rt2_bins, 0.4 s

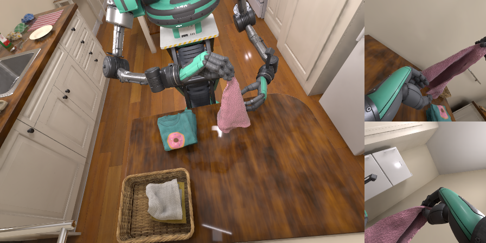R 458 100 1176, 35 82 -46, -22 54 81, 0, tips 15 49 121, 23 57 126, 3 56 126, -13 48 122, -28 51 109. L 407 160 977, 23 -96 -14, -97 -23 0, 25, tips 15 -27 124, 21 -67 126, 4 -67 125, -12 -67 121, -28 -70 109. Base. Camera 853 16 1556, -56 -13 -82, 7 98 -20

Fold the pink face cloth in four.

0 128 128 128 128 128 128 255 128 128 128 128 128 128 128 128 128 128 128 128 128 128 128 129 124 127 128 128 128 189 128 128 128 128 128 128 128 128 128 128 128 128 128 128 128 128 128 128
